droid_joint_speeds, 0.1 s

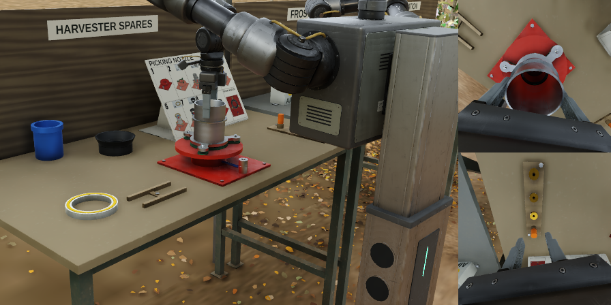R joints 117 49 -120 104 -69 10 124, 543 -365 172, 15 5 -99, -34 94 0, 42. L joints 114 14 -111 105 -69 17 38, 497 105 172, 1 0 -100, 60 -80 0, 94. Torso joints 749. Base. Camera -642 1130 565, 68 -66 -33, -69 -72 3

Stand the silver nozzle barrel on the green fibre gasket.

[0.00, 0.00, 0.00, 0.00, 0.00, 0.00, 0.00, 0.62, -0.04, -0.01, -0.01, 0.00, 0.01, -0.05, 0.01, 0.24, 0.000, 0.000, 0.000, 0.00]
